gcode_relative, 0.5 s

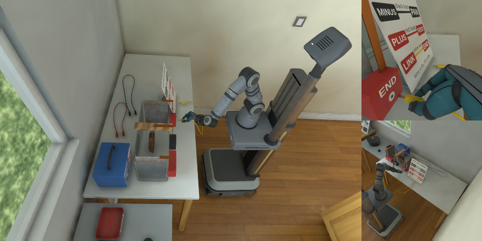R 496 33 900, 73 -4 -68, -6 -100 -1, 2, tips 13 29 105, 13 50 106, 5 38 53. Base. Camera 622 895 1906, -8 -65 -76, -100 5 7

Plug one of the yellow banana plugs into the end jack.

G91 G1 X0.8 Y-1.2 Z-0.3 A0.0 B0.0 C0.0 S0.0
